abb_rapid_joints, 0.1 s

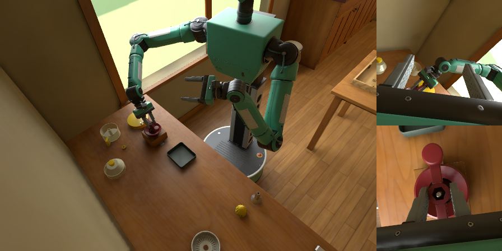R joints 67 60 -86 101 95 -56 133, 564 -269 136, 7 44 -89, 99 -15 0, 34. L joints 38 16 -18 128 -115 67 20, 527 13 511, 40 -91 -9, -82 -40 41, 78. Torso joints 782. Base. Camera 1056 524 1126, -47 -46 -76, -63 77 -8
T_ROB_R: MoveAbsJ [66.6,60.2,-86.2,101.2,94.9,-56.4,132.7], vmax, fine, tool0;
T_ROB_R: g_MoveTo 33.6;
T_ROB_L: MoveAbsJ [38.5,15.6,-18.1,128.3,-114.8,67.2,19.8], vmax, fine, tool0;
T_ROB_L: g_MoveTo 78.2;
Set_torso [782.3];
Set_base [0.0,0.0,0.0];

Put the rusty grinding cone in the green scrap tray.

T_ROB_R: MoveAbsJ [67.3,60.5,-85.7,101.8,95.2,-57.3,133.3], vmax, fine, tool0;
T_ROB_R: g_MoveTo 20.1;
T_ROB_L: MoveAbsJ [38.0,14.5,-23.0,127.4,-120.0,67.9,20.1], vmax, fine, tool0;
T_ROB_L: g_MoveTo 50.2;
Set_base [0.1,-0.1,0.0];
